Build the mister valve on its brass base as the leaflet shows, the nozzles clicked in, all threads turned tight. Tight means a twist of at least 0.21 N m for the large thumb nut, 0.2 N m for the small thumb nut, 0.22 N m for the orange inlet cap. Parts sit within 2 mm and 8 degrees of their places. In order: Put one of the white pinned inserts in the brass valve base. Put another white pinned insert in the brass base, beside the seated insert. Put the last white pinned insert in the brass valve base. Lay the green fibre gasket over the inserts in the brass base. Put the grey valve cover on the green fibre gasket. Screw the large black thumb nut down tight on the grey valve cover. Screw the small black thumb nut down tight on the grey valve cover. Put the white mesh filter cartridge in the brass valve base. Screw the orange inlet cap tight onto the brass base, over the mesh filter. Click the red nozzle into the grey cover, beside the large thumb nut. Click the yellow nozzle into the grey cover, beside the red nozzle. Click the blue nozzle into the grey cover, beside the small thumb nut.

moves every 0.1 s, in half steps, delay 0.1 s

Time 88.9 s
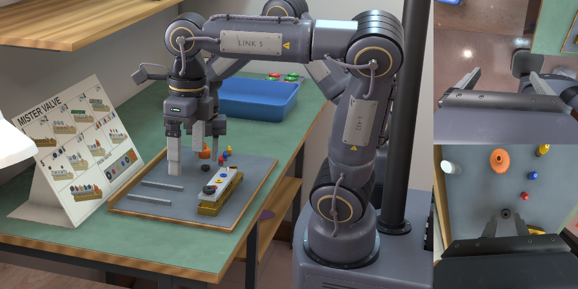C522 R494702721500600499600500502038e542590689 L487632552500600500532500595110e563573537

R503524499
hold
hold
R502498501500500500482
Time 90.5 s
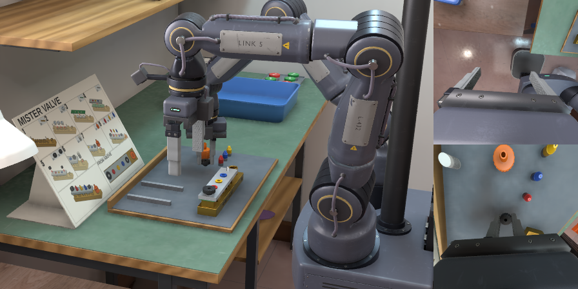C522 R495702720499600500599501514024e543589690 L486632552500600500532500595110e564573537

R511462479500394500500
R513472479500390500500
R514478478500388500500
R514482478500388500500
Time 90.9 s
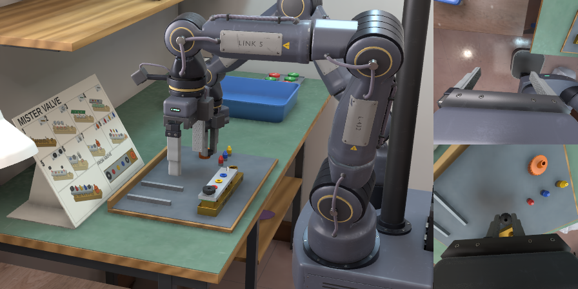C522 R497693716499600500565501576024e553584693 L487632552500600500532500595110e563573537

R512484477500388500500
R512484477500390500500
R514486476500388500500
R514488478500390500500
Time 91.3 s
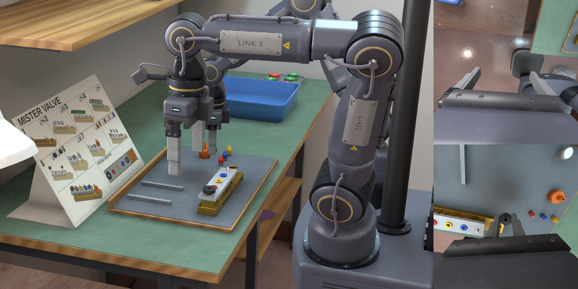C522 R499690712500600500492500600024e559582697 L487632552500600500532500595110e563573537

R512492477500388500500
R512492477500390500500
R514494476500390500500
R514494476499390502500
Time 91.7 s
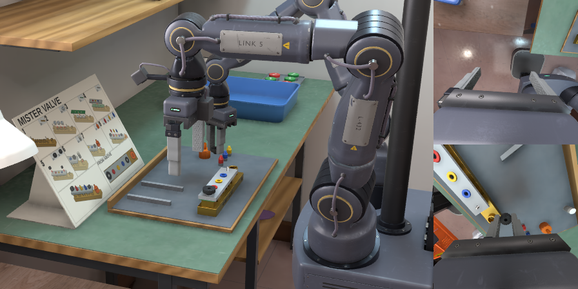C522 R502688706500600500418500558024e564582701 L487632552500600500532500595110e563573537

R513494475499386502500
R512496477501386503500
R513498475502388501500e511500505
R513498475500390500500
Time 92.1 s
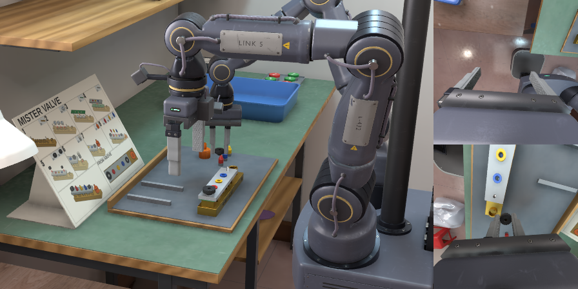C522 R504687702500600500400500491024e567582703 L487632552500600500532500595110e563573537

R513498473500388500500
R515500474500388500500
R515502474500394500500
R514504476500404500500
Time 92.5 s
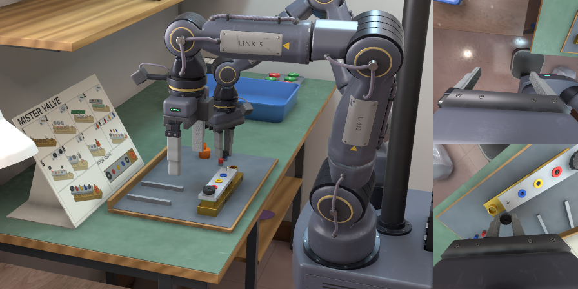C522 R507687697500600500435500424024e569582705 L487632552500600500532500595110e563573537

R513506479500424500500
R510506482500448500500
R508506486500466500500
R506502492500482500500
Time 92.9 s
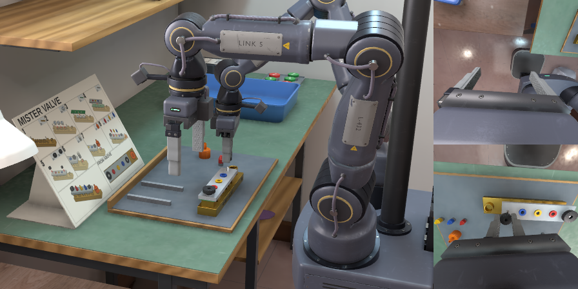C522 R509689692500600500488500401024e570583707 L487632552500600500532500595110e563573537

R504500495
hold
hold
R502500501
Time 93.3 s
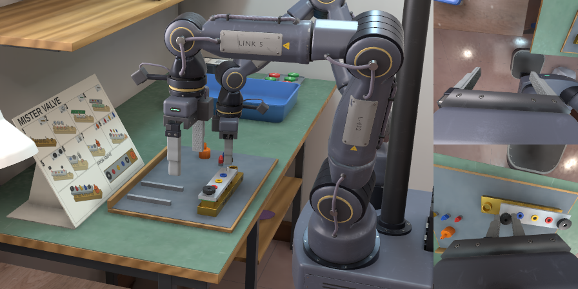C522 R510689691500600500493500400024e570583707 L487632552500600500532500595110e563573537

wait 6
R502502501499498502500
R502506501
R502510501
R502514501
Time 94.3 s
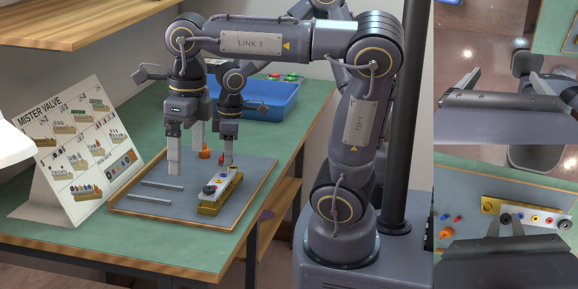C522 R510690692499600500494500400024e570583707 L487632552500600500532500595110e563573537

R502516501
R503514499
R503508499
hold
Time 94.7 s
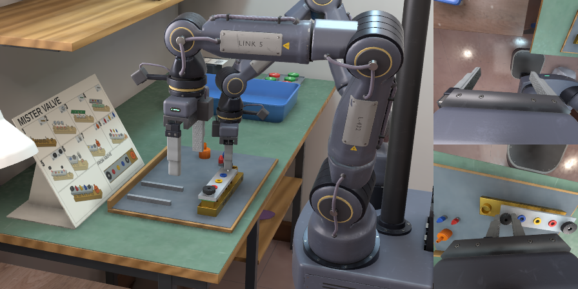C522 R510693692499600500494500400024e568584708 L486632552500600500532500595110e563573537

hold
R503502499500550500500
R503502499500598500500
R503502499500626500500
R503502499498630499500
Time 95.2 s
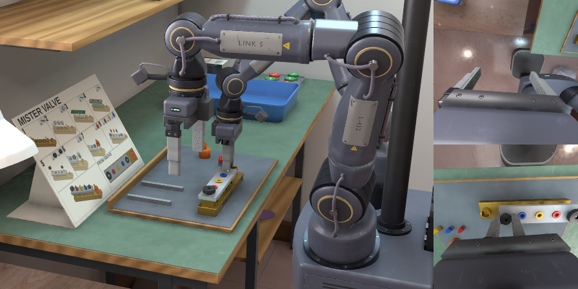C522 R510693692499600500464500407024e568583706 L487632552500600500532500595110e563573537

R503502499498632499500
R503502499498628499500
R502502501498630499500
R502502501498628499500
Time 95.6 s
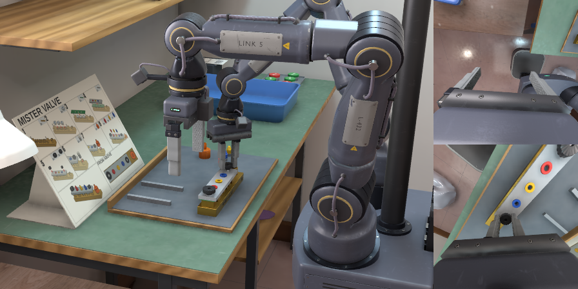C522 R510693692499600500402499481024e566580700 L487632552500600500532500595110e563573537

R502502501498632499500
R502502501500630500500
R502502501500630500500
R502502501500630500500e487490464
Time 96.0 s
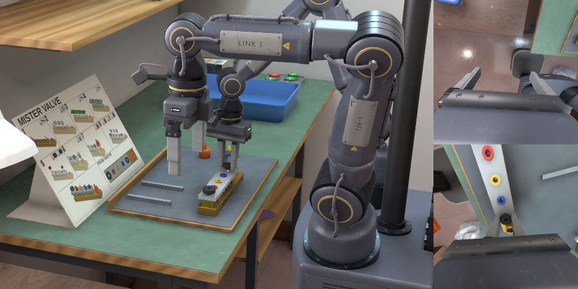C522 R509693692499600500417499556024e565579696 L486632552500600500532500595110e563573537

R502502501498630499500
R502502501498628499500
R503502499500630500500
R503502499500630500500
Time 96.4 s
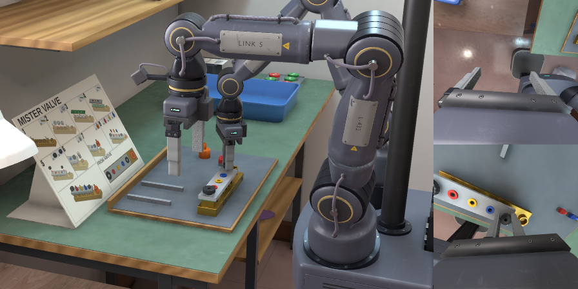C522 R509693692499600500491500600024e563577689 L486632552500600500532500595110e563573537

R503502499500628500500
R503502499500628500500
R503502499497628501500
R503502499497630501500
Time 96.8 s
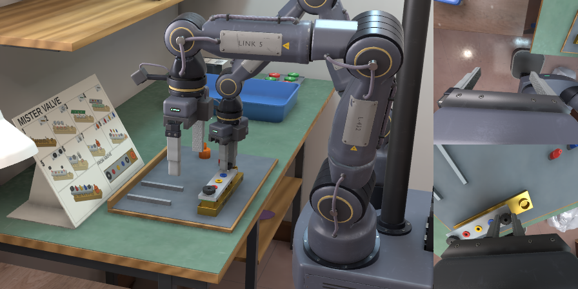C522 R509693692500600500580500560024e560576680 L486632552500600500532500595110e563573537

R503502499500628500500e480500448
R503502499500630500500
R503502499500628500500
R503502499500628500500
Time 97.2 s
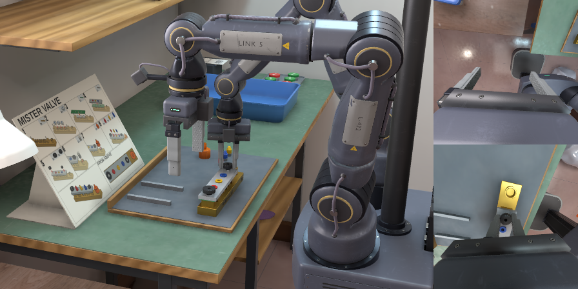C522 R509693692499600500599501486024e558576672 L486632552500600500532500595110e563573537

R503502499499630502500
R503502499499630502500
R502502501500630500500
R502502501500628500500
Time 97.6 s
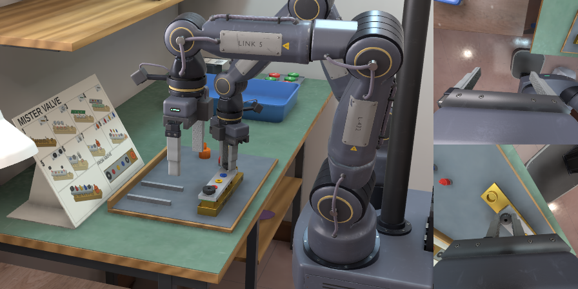C522 R510693692499600500541500409024e553578659 L486632552500600500532500595110e563573537

R502502501500630500500
R502502501500620500500
R502502501500580500500
R502502501500534500500
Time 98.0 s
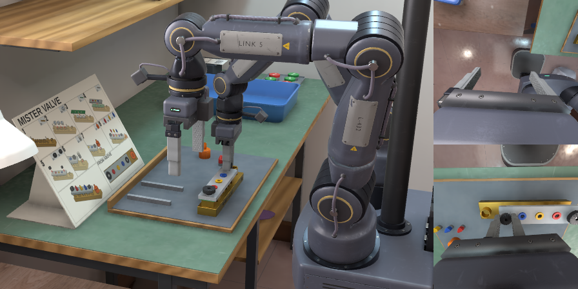C522 R509693692499600500466500406024e549582649 L486632552500600500532500595110e563573537

hold
hold
R502502501500500500511
hold
hold
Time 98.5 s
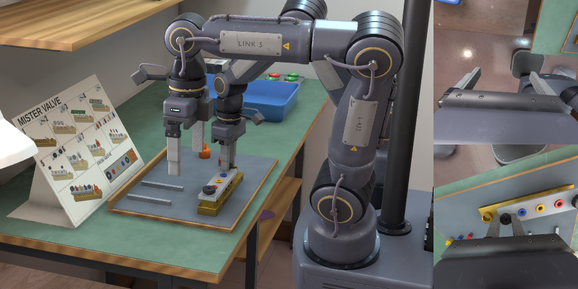C522 R509693692500600500452500412024e548583647 L486632552500600500532500595110e563573537

hold
hold
hold
R503498499499498502500
